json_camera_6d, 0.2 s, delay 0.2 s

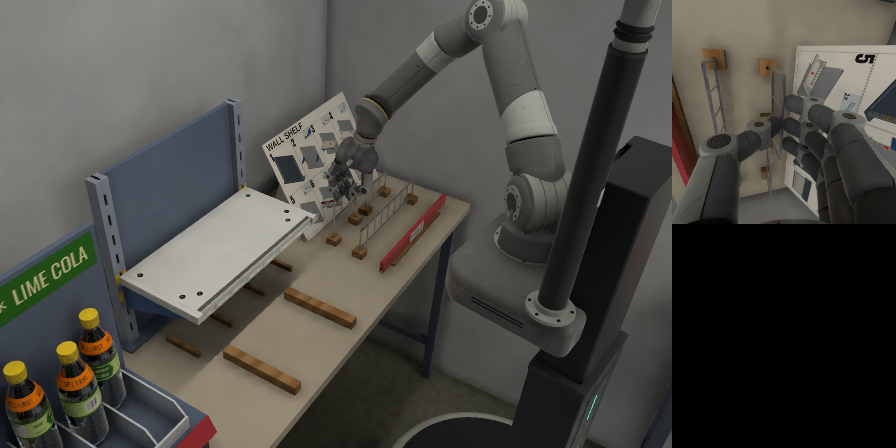R 27 -94 1854, -26 69 68, -82 -53 23, 0, tips 0 -15 175, 30 8 177, 0 8 177, -30 8 177. Base. Camera 1159, 3 -81 -59
{"arm": {"position": [0.027, -0.094, 1.854], "rotation": [-0.515, 0.493, -0.701, -0.818, -0.527, 0.230], "gripper": 0.000, "thumb": [0.000, -0.015, 0.175], "index": [0.030, 0.008, 0.177], "middle": [0.000, 0.008, 0.177], "ring": [-0.030, 0.008, 0.177]}, "base": [0.000, 0.000, 0.000]}

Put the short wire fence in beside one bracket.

{"arm": {"position": [0.000, -0.138, 1.775], "rotation": [-0.383, 0.535, -0.753, -0.883, -0.451, 0.129], "gripper": 0.000, "thumb": [0.000, -0.002, 0.169], "index": [0.030, 0.002, 0.175], "middle": [0.000, 0.001, 0.174], "ring": [-0.030, 0.001, 0.174]}, "base": [0.000, 0.000, 0.000]}
